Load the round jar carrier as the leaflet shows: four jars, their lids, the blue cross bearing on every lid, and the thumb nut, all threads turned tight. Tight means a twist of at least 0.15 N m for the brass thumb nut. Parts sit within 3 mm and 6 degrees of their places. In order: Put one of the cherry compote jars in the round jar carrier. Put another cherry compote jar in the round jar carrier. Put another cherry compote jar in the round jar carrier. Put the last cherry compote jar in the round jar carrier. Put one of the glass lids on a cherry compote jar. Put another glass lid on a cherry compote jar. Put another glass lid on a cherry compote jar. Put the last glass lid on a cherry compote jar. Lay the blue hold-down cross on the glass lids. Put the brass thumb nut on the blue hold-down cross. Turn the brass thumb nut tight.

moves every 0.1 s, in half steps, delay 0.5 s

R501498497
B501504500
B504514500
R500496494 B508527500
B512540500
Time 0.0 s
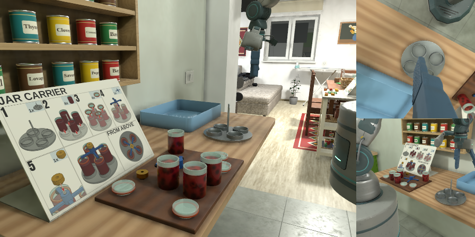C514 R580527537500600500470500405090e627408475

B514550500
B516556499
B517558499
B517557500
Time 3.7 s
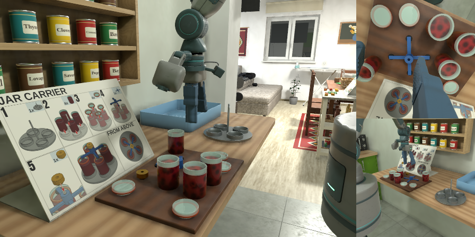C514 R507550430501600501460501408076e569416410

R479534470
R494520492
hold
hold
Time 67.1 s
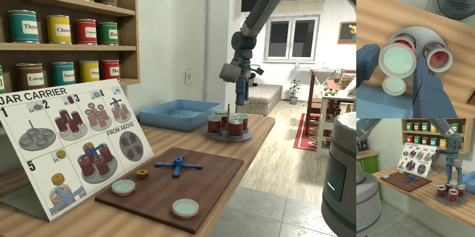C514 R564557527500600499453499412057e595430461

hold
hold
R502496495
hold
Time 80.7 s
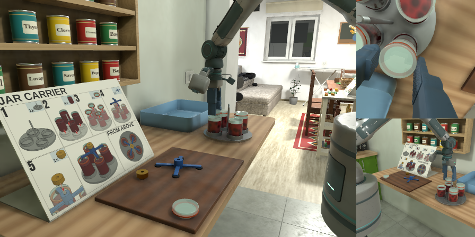C514 R534565518500600500456500410057e578439459

R501498497500500500510
hold
hold
hold
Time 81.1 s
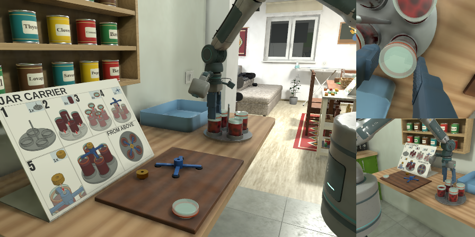C514 R534569517500600500456500410057e577441460

R503496496
hold
hold
hold
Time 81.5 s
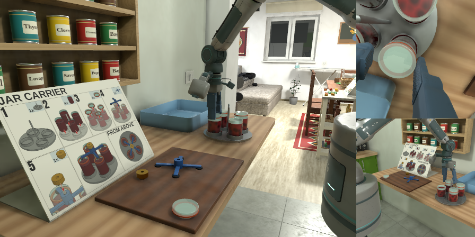C514 R534569517500600500456500410067e577441460

R500492496
R499484494
R499464489
R497450479
R489454445
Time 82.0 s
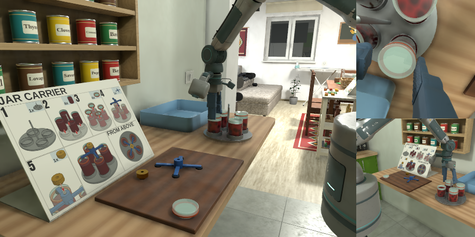C514 R534569517500600500456500410067e577441460

R481470411
R477490393
R476504390
R476508391
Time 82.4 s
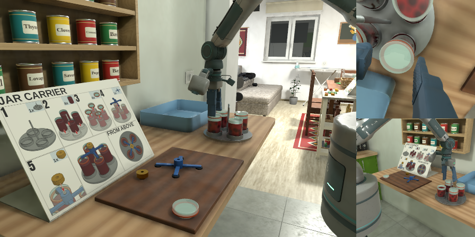C514 R533564516500600500456500410067e577438459

R476508391
R476508390
R476508390
R476508390
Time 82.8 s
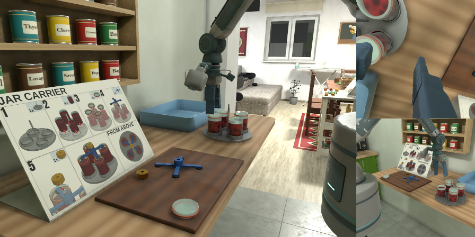C514 R529559497500600501456501410067e577429449

R478510391
R476510391
R476508390
R476508390
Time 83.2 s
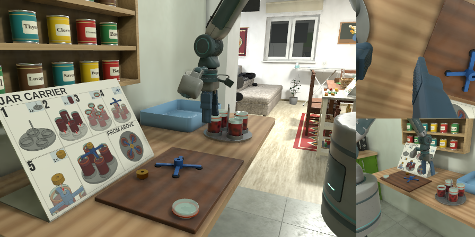C514 R523562474500600501456501410067e572425438

R476510390
R476510391
R476510391
R476508391
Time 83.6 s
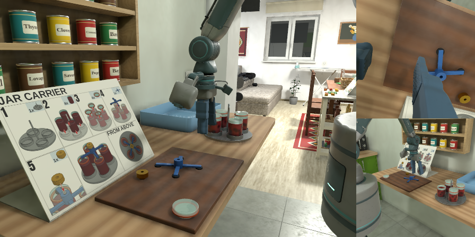C514 R518564451500600501456501410067e567423426

R476510391
R475510392
R475510392
R475508392
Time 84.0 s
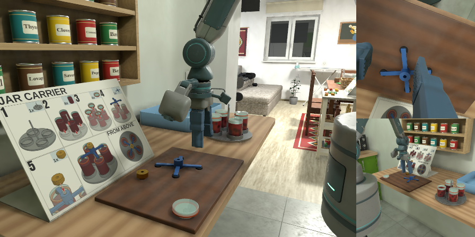C514 R512567427500600501456501410067e562422414

R477508393
R476508394
R476510400
R483520428
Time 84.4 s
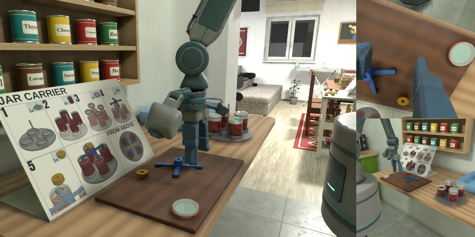C514 R507570404500600501456501410067e558424401

R492528460
R498520487
R501504497499500503500
hold
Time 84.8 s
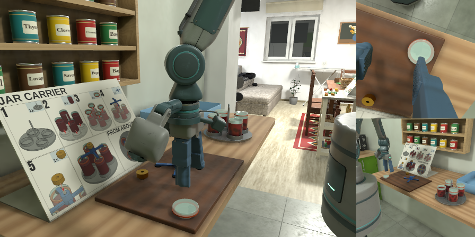C514 R501572380500600500456501410067e554428387

hold
hold
hold
R502498504
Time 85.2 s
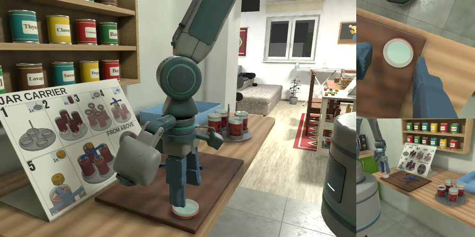C514 R499577372500600500456500410067e550432380

R503498507
hold
hold
hold
R501516502
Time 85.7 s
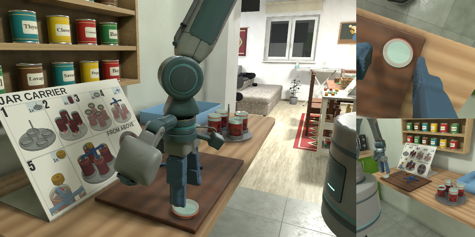C514 R499577372500600500456500410067e551432380

R501534502
R501542502
R503536501
R505520502500500500500
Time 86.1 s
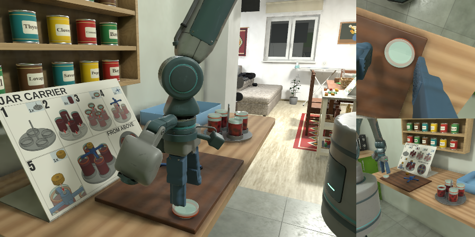C514 R499577373500600500456500410067e551432381

R506504504
R504498505
R504498503500500500478
hold
